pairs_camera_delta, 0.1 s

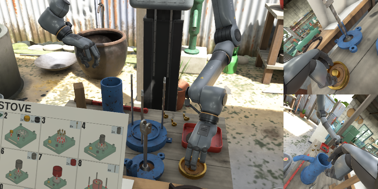R -202 -122 1043, 23 88 42, 90 -3 -43, 23, tips 17 27 124, 25 67 124, 6 66 124, -13 40 66. L 175 220 882, -2 89 46, 45 -41 80, 35, tips 17 -21 123, 26 -73 124, 6 -73 124, -13 -40 66. Base. Camera 685, 0 -86 -51

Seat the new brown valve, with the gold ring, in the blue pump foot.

R: position x=+0 y=+0 z=+0 grip=+1 thumb thumb_x=+0 thumb_y=+0 thumb_z=+0 index index_x=+0 index_y=+0 index_z=+0 middle middle_x=+0 middle_y=+0 middle_z=+0 ring ring_x=+0 ring_y=+0 ring_z=+0 | L: position x=-1 y=+12 z=+9 thumb thumb_x=+0 thumb_y=+0 thumb_z=+0 index index_x=+0 index_y=+0 index_z=+0 middle middle_x=+0 middle_y=+0 middle_z=+0 ring ring_x=+0 ring_y=-1 ring_z=-1 | base forward=+0 left=+0 turn_left=+0.0
